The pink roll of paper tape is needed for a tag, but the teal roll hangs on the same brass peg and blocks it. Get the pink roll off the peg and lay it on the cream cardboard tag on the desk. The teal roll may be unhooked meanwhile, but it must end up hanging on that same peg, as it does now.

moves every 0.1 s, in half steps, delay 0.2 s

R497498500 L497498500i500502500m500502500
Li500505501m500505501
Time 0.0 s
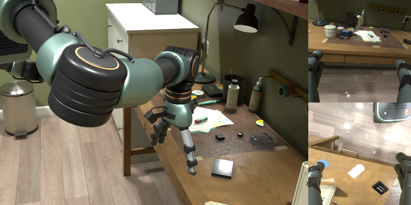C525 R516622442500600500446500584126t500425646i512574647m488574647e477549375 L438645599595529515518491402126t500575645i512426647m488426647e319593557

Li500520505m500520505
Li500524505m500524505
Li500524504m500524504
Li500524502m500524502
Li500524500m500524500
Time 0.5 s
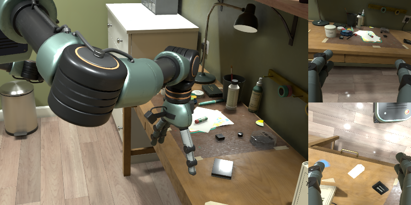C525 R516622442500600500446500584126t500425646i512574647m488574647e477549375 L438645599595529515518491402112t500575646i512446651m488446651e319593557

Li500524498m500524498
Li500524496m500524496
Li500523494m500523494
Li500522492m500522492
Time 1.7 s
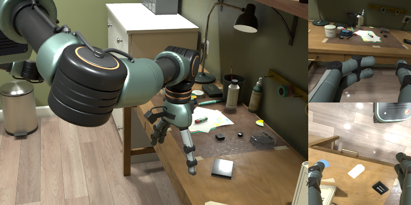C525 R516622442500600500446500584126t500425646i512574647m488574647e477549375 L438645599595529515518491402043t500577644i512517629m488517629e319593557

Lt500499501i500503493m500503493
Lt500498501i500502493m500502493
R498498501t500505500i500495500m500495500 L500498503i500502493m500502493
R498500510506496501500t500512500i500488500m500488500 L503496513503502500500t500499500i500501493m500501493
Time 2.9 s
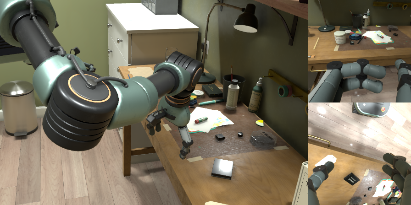C525 R513623461491594533431470566087t500444646i512549647m488549647e473560376 L445640622593534514514503401036t500575645i512523603m488523603e326592573

R483504579550486500500t500509500i500488500m500488500 L523470600502488506500
R481504581551490499500t500509500i500488500m500488500 L523470600498484504500
R480506579551494499500t500509500i500488500m500488500 L523470600497480503500
R478504580553498498500t500510500i500488500m500488500 L523468600494478499500
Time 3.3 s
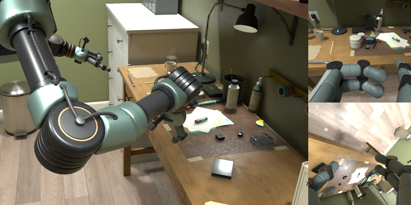C525 R509624479485577562425450544063t500454646i512534647m488534647e467576382 L451634643591537521521505402036t500575646i512522597m488522597e336592583

R480502579551502499500t500512500i500489500m500489500 L522468599492478499500
R478504580551506499500t500512500i500495500m500495500 L522468601489476499500
R480502579551510499500t500512500i500496500m500496500 L522470599487474497500
R477502579551516499500t500512500 L522468601485470497500
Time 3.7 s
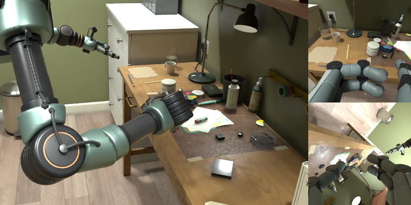C525 R505624496485550585424438522037t500467646i512521647m488521647e456592392 L455628664587538532535500406037t500575645i512522597m488522597e348591589

R479502578547520500500t500504499i500495499m500495499 L521466597482470497500
R475504580547524503500t500513495i500487496m500487496 L520464593481468495500
R478502580542528504500t500504499i500498499m500498499 L517468580481472495500
R479502578538530505500t500512497i500494498m500494498 L512476558483478496500
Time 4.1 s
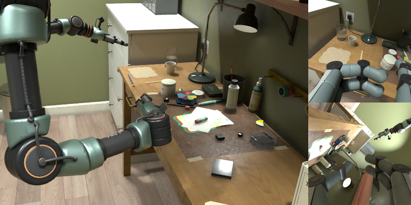C525 R501624513496517599426433508021t500478645i512517646m488517646e441605407 L460622686580541544553488416037t500575645i512522597m488522597e363589596

R481502571531528506500t500498502i500506502m500506502 L507484536487486497500
R484502550522520505500 L502492514494492499500
R490498529514512504500
R496498511i500503501m500503501
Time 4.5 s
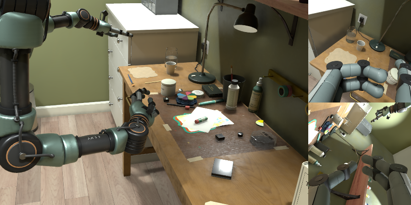C525 R498624530516492598430428505011t500486644i512513645m488513645e425611428 L462618697574544550563478426037t500575645i512522597m488522597e375584601

R500498500501502502500t500499501
hold
hold
hold
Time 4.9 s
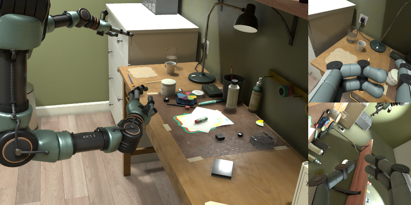C525 R497624532520488597432427505018t500482645i512517647m488517647e421611434 L462618697574544551564478426037t500575645i512522597m488522597e376583601

hold
R499498496 L499496496
R498496494 L499494496
L499494496
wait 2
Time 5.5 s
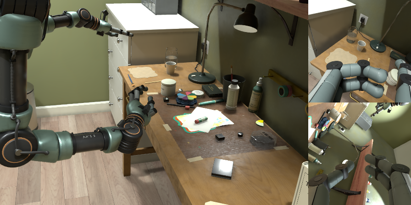C525 R497624532520488597432427505018t500482646i512517647m488517647e421611433 L462618697574544551564478426037t500575645i512522597m488522597e376583601

hold
R500502497 L500500497
R500510497e501510502 L499506496e503510500
R500520497e501524502 L499518496e500522500
R499530498e501536502 L497530497e501534502
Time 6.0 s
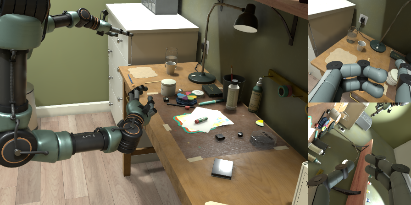C525 R497624532520488597432427505018t500482646i512517647m488517647e421611433 L462618697574544551564478426037t500575645i512522597m488522597e376583601

R499538498e501542502 L499538498e503540500
R499550498e503546503 L500546497e506544501
R500554497e504544502 L500550497e507544499
R500550497e504544502 L500548497e506544501
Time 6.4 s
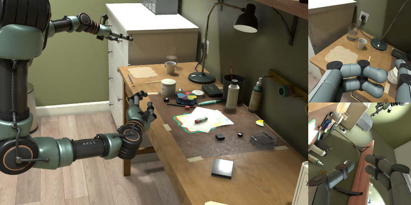C525 R497631532519488597432427505018t500482646i512517647m488517647e421617433 L462624697574544551564478426037t500575645i512522597m488522597e375590601

R500542497e501544502 L500542497e503544500
R497540497e500544500 L500538497e503544500
R497540497e500544500 L499538496e500544500
R500542497e501544502 L497540497e503544500
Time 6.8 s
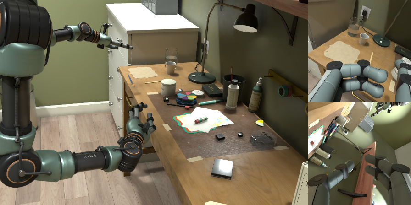C525 R497641532519488597432427505018t500482646i512517647m488517647e421627433 L462635697574544551564478426037t500575645i512522597m488522597e376599601

R500544497e504544502 L497542497e503542500
R500542497e501542502 L499540498e503542500
R500542497e501544502 L500540497e503542500
R499540498e500546500 L500538497e503544500
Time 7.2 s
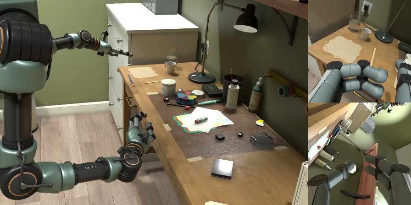C525 R497651532520488597432427505018t500482646i512517647m488517647e421636433 L462644697574544551564478426037t500575645i512522597m488522597e376608601

R499540498e500544500 L500538497e503544500
R499540498e500542500 L500538497e501542502
R500544497e503544500 L499542496e503542500
R500540497e501542502 L500540497e503542500
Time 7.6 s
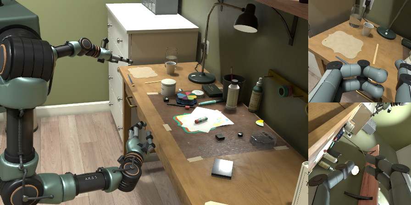C525 R497659532519488597432427505018t500482646i512517647m488517647e421645433 L462653697574544551564478426037t500575645i512522597m488522597e376617601

R500540497e501544502 L499540498e503542500
R499542498e500544500 L499538498e501542502
R499542498e501544502 L497540497e500544500
R500538497e500544500 L499538496e500542500
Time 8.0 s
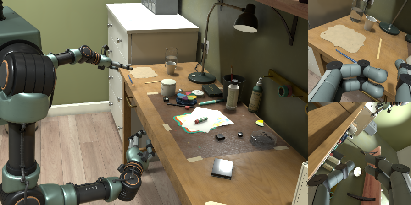C525 R497668532520488597432427505018t500482646i512517647m488517647e421654433 L462662697574544551564478426037t500575645i512522597m488522597e376626601

R500532497e499542498 L500530497e498542501
R499526496e499538498 L500522497e498536501
R499512498e498522501 L499510498e498520501
R499502498
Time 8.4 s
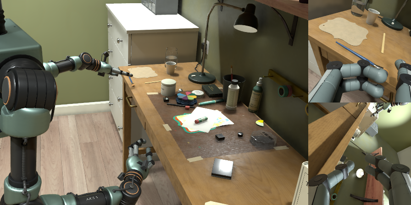C525 R497677532520488597432427505018t500482646i512517647m488517647e421663433 L462670697574544551564478426037t500575645i512522597m488522597e376635601

hold
hold
hold
hold
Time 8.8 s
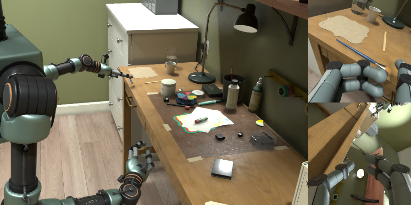C525 R497678532520488597432427505018t500482646i512517647m488517647e421665433 L462672697574544551564478426037t500575645i512522597m488522597e375638601

L503504497
L509514498
L513526500
L517534502502500499500
L513532500
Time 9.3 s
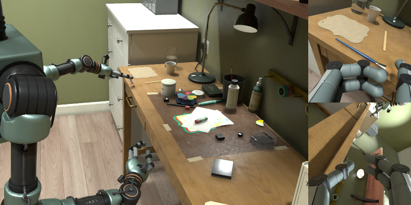C525 R497678532520488597432427505018t500482646i512517647m488517647e421665433 L463674697574544551564478426037t500575645i512522597m488522597e377638601

L506524498
L499514498
L497510497
hold
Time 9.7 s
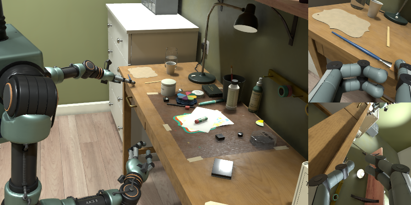C525 R497678532520488597432427505018t500482646i512517647m488517647e421665433 L466680698574543551564478426037t500575645i512522597m488522597e383636601

Lt500501499
L500500497t500502499
hold
hold
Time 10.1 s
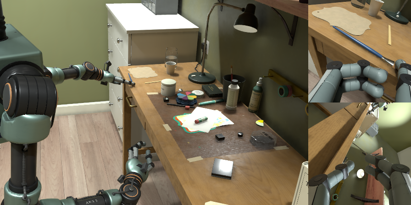C525 R497678532520488597432427505018t500482646i512517647m488517647e421665433 L465682698574543551564478426037t500576645i512522597m488522597e384636601

hold
hold
hold
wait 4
L501498492
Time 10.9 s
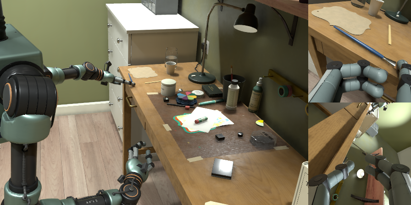C525 R497678532520488597432427505018t500482646i512517647m488517647e421665433 L466682698574543551564478426039t500578644i512522597m488522597e384636601

L503498485
L505498475501502502500
L509498464
L515498449501504502500
L517498439
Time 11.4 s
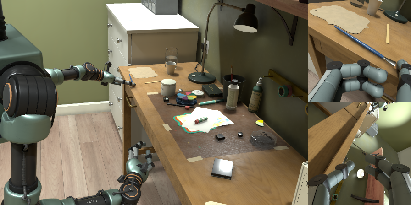C525 R497678532520488597432427505018t500482646i512517647m488517647e421665433 L466682695574543551564478426039t500578644i512522597m488522597e382638599

L519498435500504500500
L520498434500504500500
L521498431500504500500t500500499
L519498429503504500500
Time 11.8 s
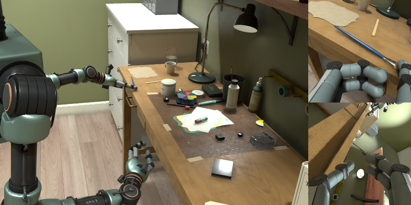C525 R497678532520488597432427505018t500482646i512517647m488517647e421665433 L470682684575544549562478425039t500578644i512522597m488522597e376645594

L521498431503504500500t500501500
L521498431500504500500t500501500
L521498431500504500500
L520496434500504500500
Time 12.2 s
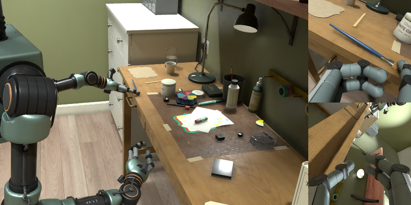C525 R497678532520488597432427505018t500482646i512517647m488517647e421665433 L474682670576543548560479423040t500578643i512522597m488522597e372651587

L520496434500504500500
L519496432500506500500
L519496432
L519498432500504500500
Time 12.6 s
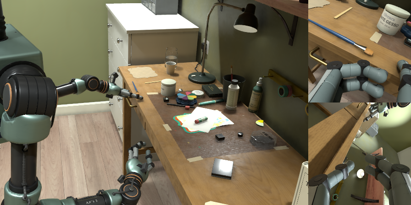C525 R497678532520488597432427505018t500482646i512517647m488517647e421665433 L478682657577544546558479422040t500579643i512522597m488522597e371656580

L519498432500504500500
L519498432500504500500
L519498432500504500500
L519498435499504498500
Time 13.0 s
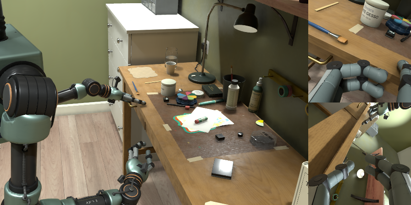C525 R497678532520488597432427505018t500482646i512517647m488517647e421665433 L482682643579544543556479420040t500579643i512522597m488522597e371660572

L519498435499504498500
L519498432500504500500
L519498432502504499500
L520498434500504500500
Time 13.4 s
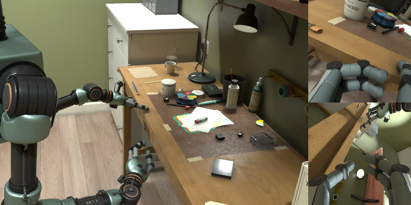C525 R497678532520488597432427505018t500482646i512517647m488517647e421665433 L487682629580544541554478419040t500579643i512522597m488522597e373663562

L520498437500504500500
L519498438500504500500
L514498444500504500500
L513498456
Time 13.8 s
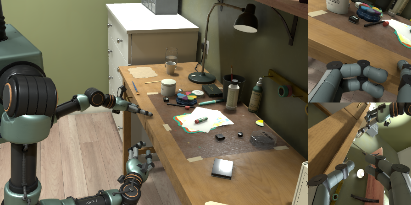C525 R497678532520488597432427505018t500482646i512517647m488517647e421665433 L491682616581544539552478417040t500579643i512522597m488522597e377665550

L507498471500502500500
L505498481
hold
hold
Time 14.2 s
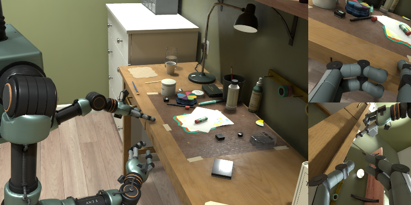C525 R497678532520488597432427505018t500482646i512517647m488517647e421665433 L494682606582544538550478416040t500579643i512522597m488522597e380666541

hold
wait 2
L498500501
hold
hold
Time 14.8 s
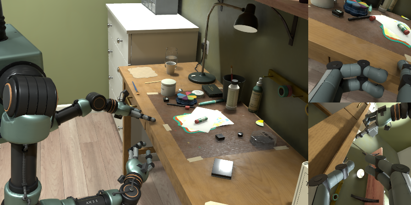C525 R497678532520488597432427505018t500482646i512517647m488517647e421665433 L494682605582544538550478416040t500579643i512522597m488522597e380666541

hold
L496490508
L492482522
L485474544502496499500
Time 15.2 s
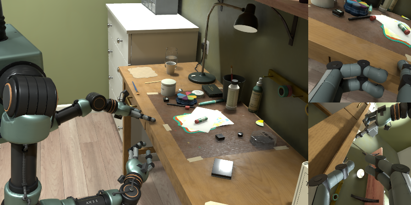C525 R497678532520488597432427505018t500482646i512517647m488517647e421665433 L494682606582544538550478416040t500579643i512522597m488522597e380666541

L477472566500494500500
L470480590500494500500
L466490606500494500500
L462496614500492500500
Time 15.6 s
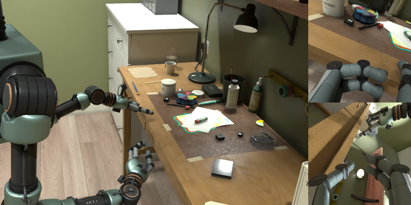C525 R497678532520488597432427505018t500482646i512517647m488517647e421665433 L491677616581544540552479417040t500579643i512522597m488522597e378665549

L461496613500492500500
L461496613502492499500
L463498612500492500500
L464496610500492500500
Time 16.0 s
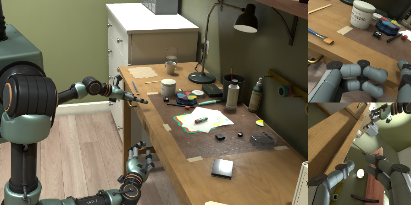C525 R497678532520488597432427505018t500482646i512517647m488517647e421665433 L483677640579544543556478420040t500579643i512522597m488522597e372661569

L466496609500492500500
L470502592
L478506573501496502500
L484506552
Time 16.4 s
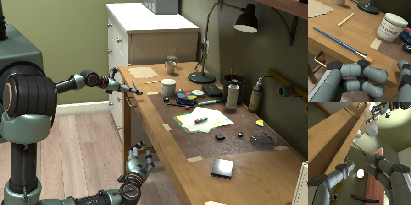C525 R497678532520488597432427505018t500482646i512517647m488517647e421665433 L476677663577544547560478423040t500579643i512522597m488522597e370654583

L490504535
L496502517
L498500504
hold
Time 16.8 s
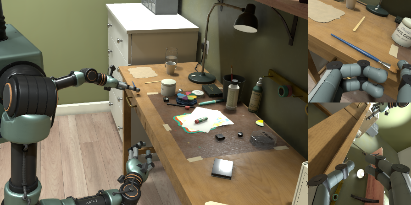C525 R497678532520488597432427505018t500482646i512517647m488517647e421665433 L473679673576544548561478424040t500579643i512522597m488522597e372650589

hold
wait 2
L501496494
hold
hold
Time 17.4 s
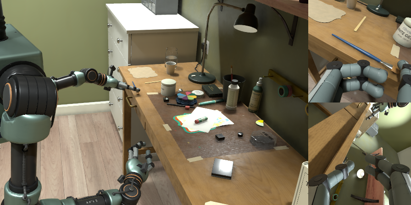C525 R497678532520488597432427505018t500482646i512517647m488517647e421665433 L473679673576544548561479424040t500579643i512522597m488522597e372649589

hold
L498504501
L498508501
L498510501
L498510501
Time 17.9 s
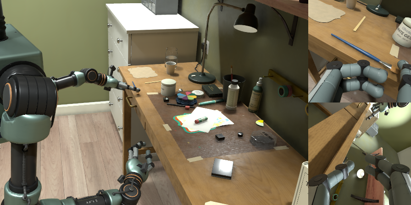C525 R497678532520488597432427505018t500482646i512517647m488517647e421665433 L473679673576544548561479424040t500579643i512522597m488522597e372649589

L498510501
L500506500
L500504497
L500502497500500500500
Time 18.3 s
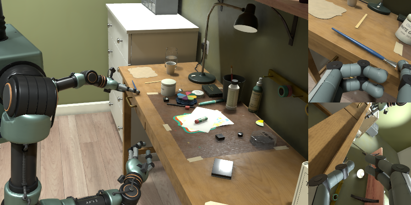C525 R497678532520488597432427505018t500482646i512517647m488517647e421665433 L473682674576544548561479424041t500579643i512522597m488522597e373650589

hold
hold
L499502493
L501500486
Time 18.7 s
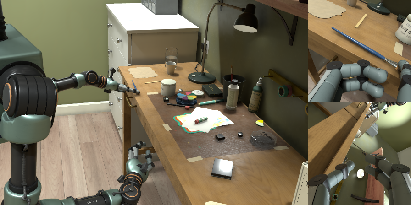C525 R497678532520488597432427505018t500482646i512517647m488517647e421665433 L473682674576543548561478424041t500580643i512522597m488522597e373650589

L505500475
L509500464501502502500
L513502453501504502500
L513500447501504502500
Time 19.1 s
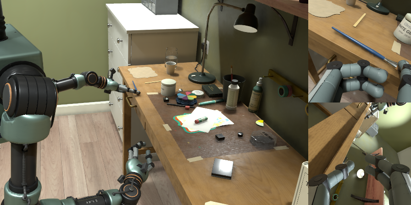C525 R497678532520488597432427505018t500482646i512517647m488517647e421665433 L474682671576543548561478424041t500580643i512522597m488522597e373651588

L517500445501504502500
L517502442
L517502442501504502500
L515502443
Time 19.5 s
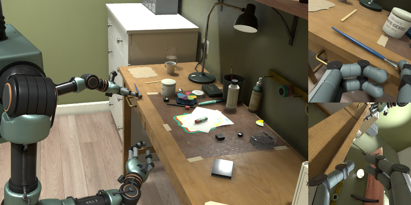C525 R497678532520488597432427505018t500482646i512517647m488517647e421665433 L477682662577544546559478422041t500580643i512522597m488522597e371654583

L515502443501504502500
L515502443501504502500
L513502450501504502500
L510502458
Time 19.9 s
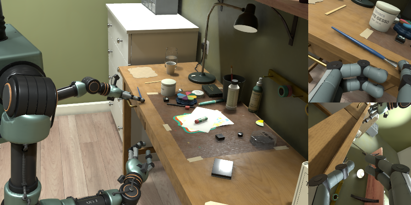C525 R497678532520488597432427505018t500482646i512517647m488517647e421665433 L480682651578543545558478421041t500580643i512522597m488522597e371658576

L507502468501502502500
L503502479501502502500
L502502490
hold
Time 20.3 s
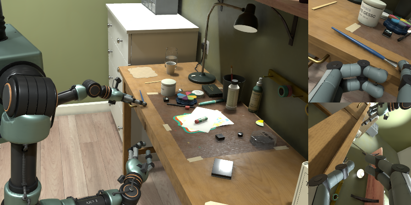C525 R497678532520488597432427505018t500482646i512517647m488517647e421665433 L483682642579543544556478420041t500580643i512522597m488522597e372660571

hold
hold
hold
hold
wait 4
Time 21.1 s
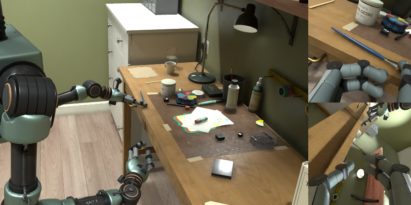C525 R497678532520488597432427505018t500482646i512517647m488517647e421665433 L484682641579543543556478420042t500580643i512522597m488522597e372660570

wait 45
L499500496501502502500
L501500489
L505502478501504502500
L510502465501506502500
L515500456501510502500
L519500448501512502500
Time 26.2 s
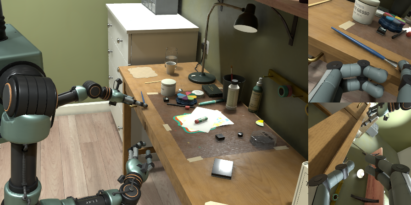C525 R497678532520488597432427505018t500482646i512517647m488517647e421665433 L485682638580543541554478419041t500580643i512522597m488522597e372661569

L521502447501512502500
L521502444500512503500
L521500444500512503500
L520500442503512503500
